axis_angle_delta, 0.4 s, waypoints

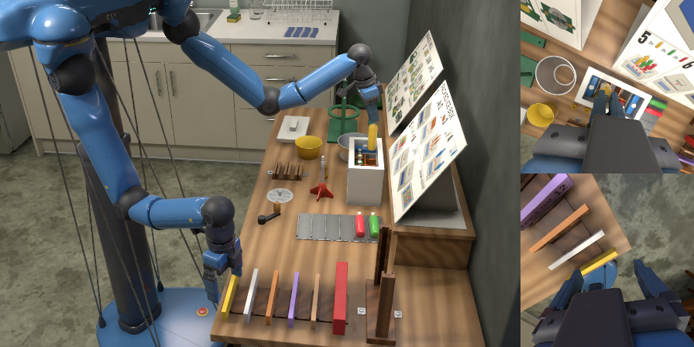R 520 -248 115, 0 0 -100, 0 -100 0, 94. L 602 525 260, 23 15 -96, 61 -79 2, 10. Base. Camera 1141 -1042 1063, -45 72 -53, 86 52 -3

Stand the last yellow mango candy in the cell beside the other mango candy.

right position: 0.0 0.0 0.0
left position: -0.1 -0.1 -6.3; rotation: 0.84 -0.51 0.17 0.1; gripper: 0.1
base: 0.0 0.0 0.0
